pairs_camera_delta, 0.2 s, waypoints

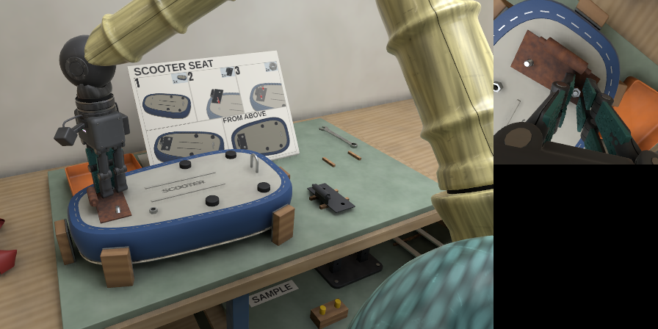R -264 35 751, -1 88 47, -69 -35 64, 15. Camera 521, 0 -88 -47

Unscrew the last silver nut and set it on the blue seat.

position x=+0 y=+0 z=+0 rotation rx=+0.0 ry=-0.1 rz=+0.0 grip=-15
